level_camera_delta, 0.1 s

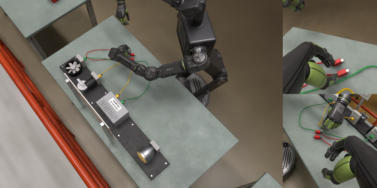R -161 1626 1323, 30 95 -10, -30 0 -96, 25, tips 15 27 124, 24 66 125, 6 67 125, -10 40 66, -21 39 60. L -154 1715 1084, 33 94 -2, -4 0 -100, 23, tips 15 -28 124, 24 -65 126, 7 -66 126, -10 -40 66, -21 -39 59. Base. Camera 1787, -3 91 41, 100 3 0

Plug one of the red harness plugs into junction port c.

R500500500t500500500m500500500r500500500l500500500 L509530499500499500499t500499500i500501500m500501500r500499500l500500500 B500500500
